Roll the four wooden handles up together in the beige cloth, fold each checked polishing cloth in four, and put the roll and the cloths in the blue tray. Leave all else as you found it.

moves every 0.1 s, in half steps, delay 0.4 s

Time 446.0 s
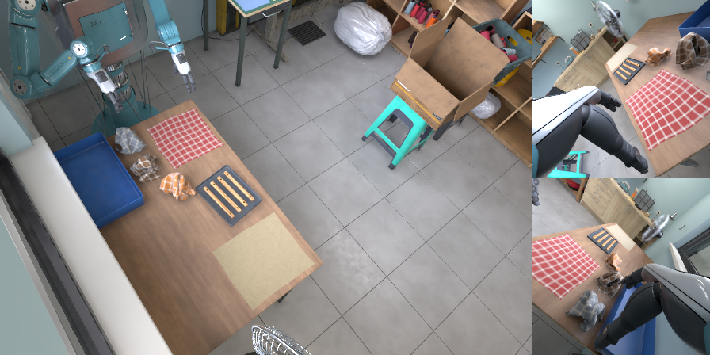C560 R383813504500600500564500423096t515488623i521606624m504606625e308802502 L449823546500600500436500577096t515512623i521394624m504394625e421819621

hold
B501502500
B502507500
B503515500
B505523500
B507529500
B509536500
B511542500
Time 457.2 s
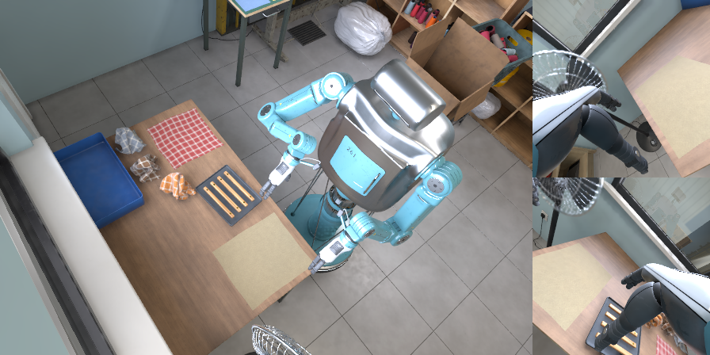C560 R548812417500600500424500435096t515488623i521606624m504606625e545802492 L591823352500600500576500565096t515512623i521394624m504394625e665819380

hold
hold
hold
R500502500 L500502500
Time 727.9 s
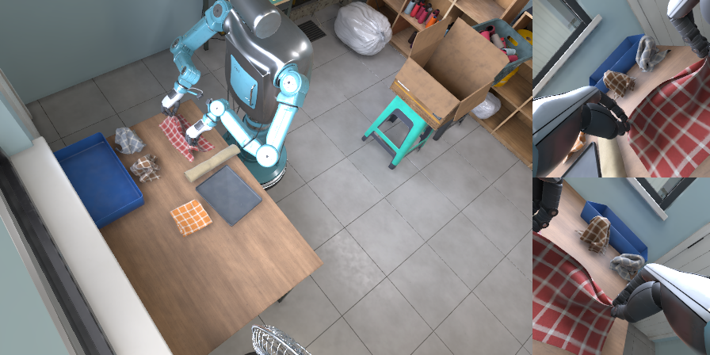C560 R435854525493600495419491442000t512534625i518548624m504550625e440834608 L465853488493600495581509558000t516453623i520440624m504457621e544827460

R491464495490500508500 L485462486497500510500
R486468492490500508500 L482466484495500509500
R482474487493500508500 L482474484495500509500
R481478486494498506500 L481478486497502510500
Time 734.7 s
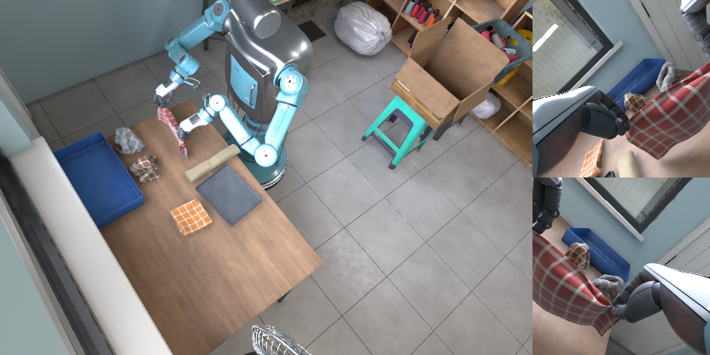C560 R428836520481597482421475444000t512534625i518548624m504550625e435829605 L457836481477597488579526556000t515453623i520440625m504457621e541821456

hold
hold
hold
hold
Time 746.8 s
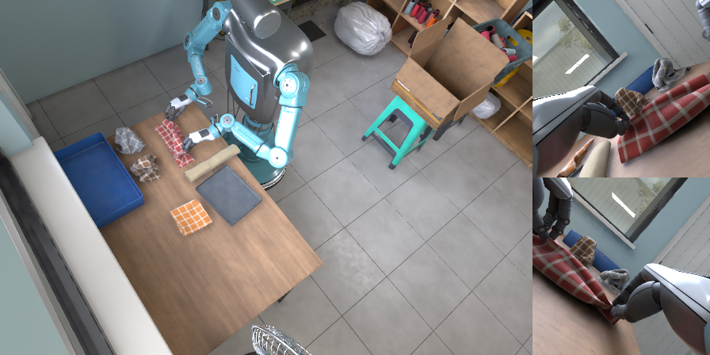C560 R435865525456580460434441453000t512534625i518548624m505550625e454841628 L458864484449581472566558547000t516451622i522441625m504456621e561837467

R510508506499500502500 L512512507498500503500
R510506506499500502500 L511512509
R504504505e496498502
R501502503
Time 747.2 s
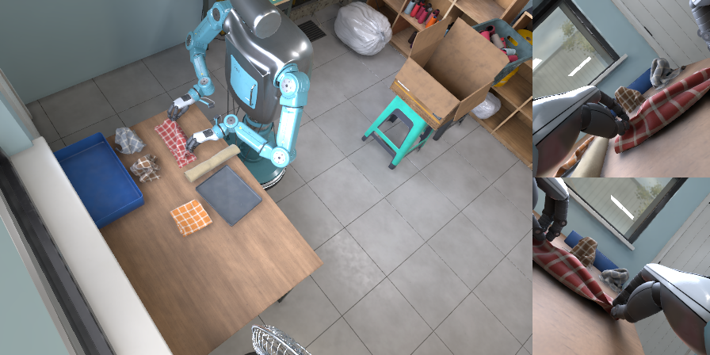C560 R437867527455579459435439454000t512534625i518548625m505550625e456841629 L462866486447580470565560546000t516451622i522441625m504456621e563838469

L500500500
hold
hold
R503500502t505518494i503495498m500500499
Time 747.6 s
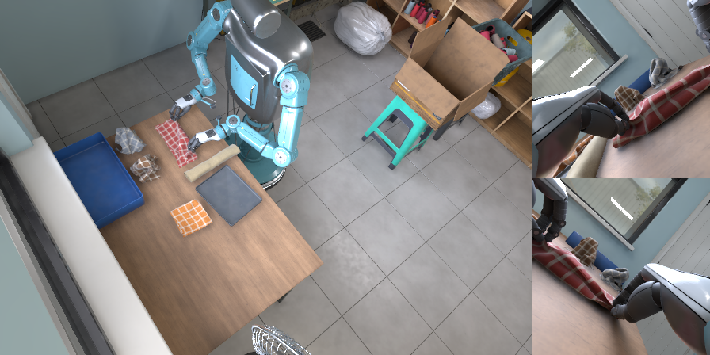C560 R438868528454579459436439454000t512534625i518548625m505550625e456841630 L463868487447579470565561546000t516451622i522441625m504456621e565839470

R507498504497500501500t504502498i503509501m499512500
R509496505t503490499i502520501m500515500
R509496508t502486500i501522500m500518501
R510496511
R510494511500498500500t500495500i500506500m500506500
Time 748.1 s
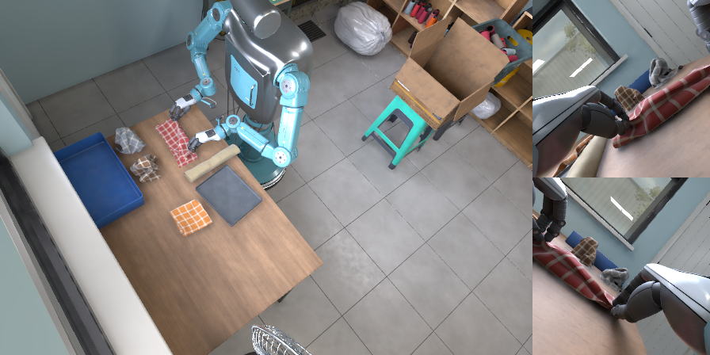C560 R439868528454579459436439454000t512535625i520548625m505551625e457841630 L463868487446579470565561546000t516451622i522441625m504456621e565839470

R508492510i500501500
R506490509
R506492509498500499500
R505492508
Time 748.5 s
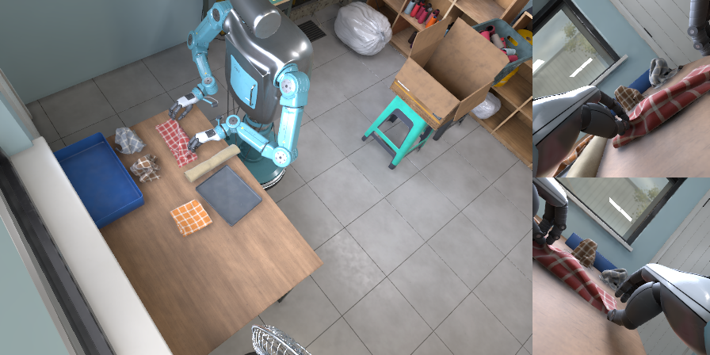C560 R441867530454578458436438455032t515523624i521571626m504570626e457841632 L463868487447579470565561546000t516451622i522441625m504456621e565839470

hold
hold
hold
R495490509499496495500 L497482501
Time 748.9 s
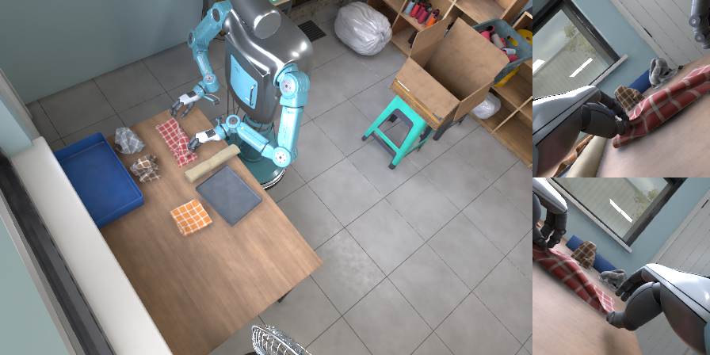C560 R442865532455578457436438454032t515523624i521571626m504570625e458840634 L463868487447579470565561546000t516451622i522441625m504456621e565839470

R491478518496490488500 L495462501e489492491
R489472522495488485500 L492452502499500502500e486490489
R488472521495490485500 L493450500e485492491
R486470519496488484500 L492448502
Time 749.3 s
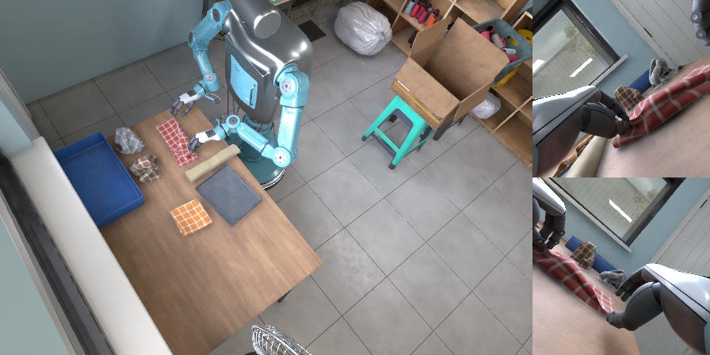C560 R442864533456579456436439454033t515523624i521571626m504570625e457839636 L463867487446579470565561546000t516451622i522441625m504456621e565839470

R484468518494486482500 L490442501
R484468518493486481500 L487438502
R483470516492486479500 L487434502499500502500e470490491
R480468514491486476500 L487430502498500503500e466488491
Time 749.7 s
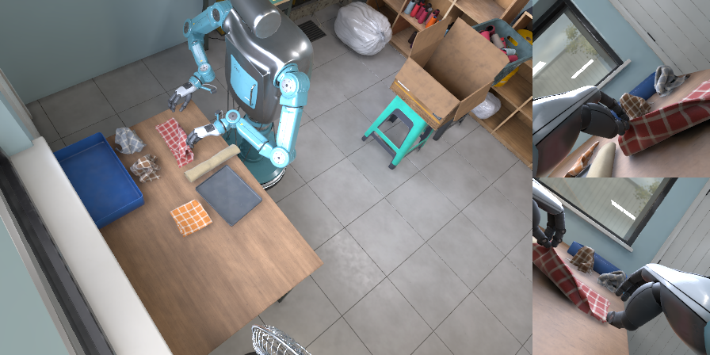C560 R440858537470581450433445450033t515523624i521571626m504570625e450830644 L461856488446578470564562546000t516451622i522441625m504456621e561837468

R475466511488488474500 L485426502497500505500e462490493
R470468507486488473500 L483422501496500507500e458490496
R465468504487488471500 L480420502495500509500e454486498
R462470498487486471500 L478420501495500509500e452484499
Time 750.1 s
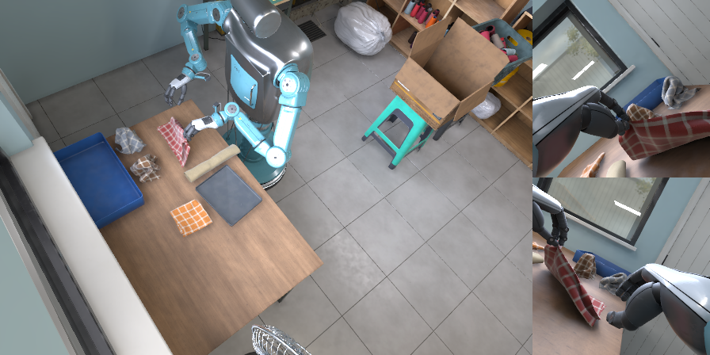C560 R437851540488581443431452446033t515523624i521571626m504570625e442816652 L459842488445578469563563545000t516451622i522441625m504456621e555835466

R460472492485486470500 L479420499493500508500e450480498
R464476490485488470500 L479422499494500506500e450478498
R468478488485490470500 L482422499496500507500e452474499
R472484485487492471500 L485426498496500507500e454474498
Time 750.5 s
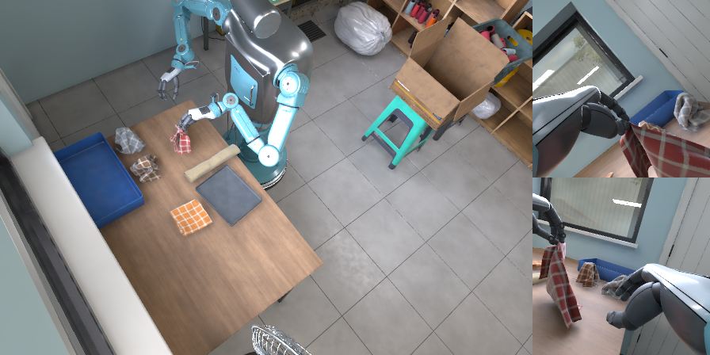C560 R431844541511575435427462444033t515523624i521571626m504571625e438803657 L454824488441573467560568543000t516451622i522441625m504456621e546832465

R475488483486494473500 L485432498497500505500e457472497
R478490482488494474500 L486436496497500505500
R481490481489496475500 L488440497497500505500
R484492481490496478500 L488446497497500505500
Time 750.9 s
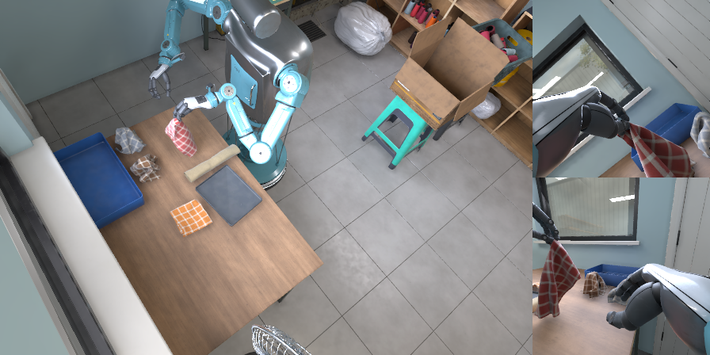C560 R425839538532564430424473441033t515523624i521571626m504571625e435798656 L450808488438569464557572540000t516451622i522441625m504456621e536827465

R485494482489496479500 L488448497
R485496482491496480500 L490454497498500503500
R488498481493496481500 L492458498498500503500e477472495
R490498482491498483500 L493460496498500503500
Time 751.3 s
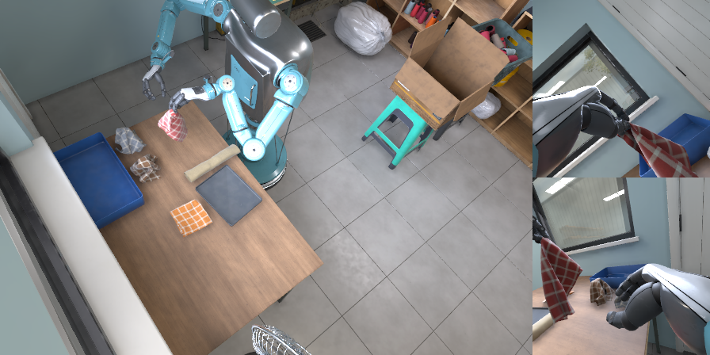C560 R421836534545550426422482440033t515523624i521571626m504571625e431797651 L447795487435566463554575539000t516451622i522441625m504456621e528822465

R491500483493498484500 L493464496498500503500
R495500490496498491500 L497480498
L498494499
hold
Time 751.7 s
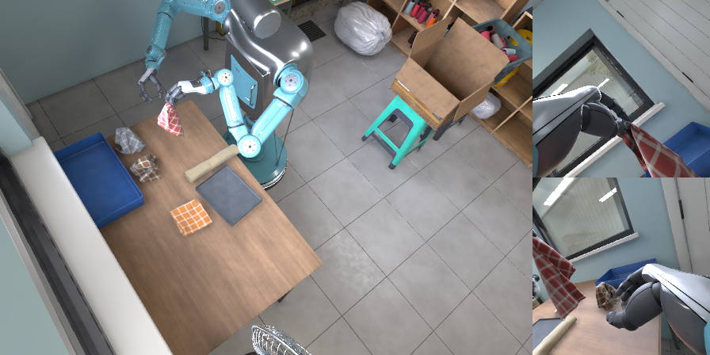C560 R419835529553538424421489439033t515523624i521571626m504571625e428798646 L445785486434565462553576538000t516451622i522441625m504456621e522816464

hold
hold
hold
hold
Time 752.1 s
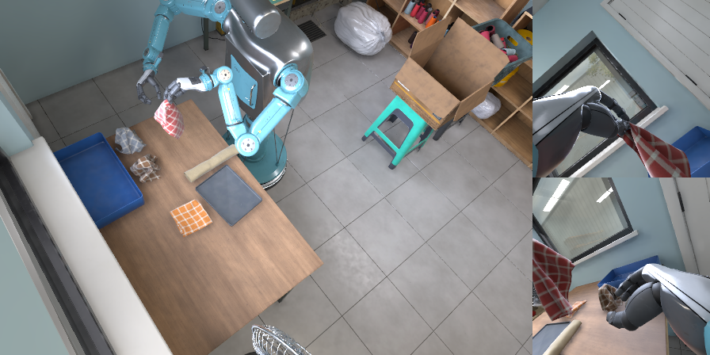C560 R418835528556534424422491438033t515523624i521571626m504571625e427798645 L445782486433564461552577537000t516451622i522441625m504456621e521815464

hold
hold
hold
hold
